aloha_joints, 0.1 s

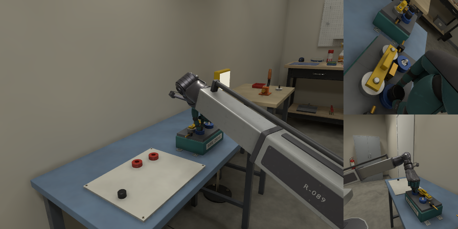R joints -2 107 230 -35 -95 67, 776 -79 902, 0 0 -100, 30 -95 0, 1, tips 9 33 121, 16 65 123, 7 32 70, -8 29 64, -17 31 56. Torso joints 390. Base. Camera 53 509 1255, 81 -50 -31, -53 -85 -2
[-0.032, 1.873, 0.230, -0.618, -1.650, 1.173, 0.01, 0.009, 0.033, 0.121, 0.016, 0.065, 0.123, 0.007, 0.032, 0.070, -0.008, 0.029, 0.064, -0.017, 0.031, 0.056, 0.390, 0.000, 0.000, 0.000]

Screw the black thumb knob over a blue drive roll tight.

[-0.043, 1.868, 0.248, -0.651, -1.739, 1.307, 0.00, 0.026, 0.075, 0.093, 0.024, 0.022, 0.099, 0.007, 0.032, 0.069, -0.008, 0.029, 0.062, -0.017, 0.031, 0.057, 0.390, 0.000, 0.000, 0.000]
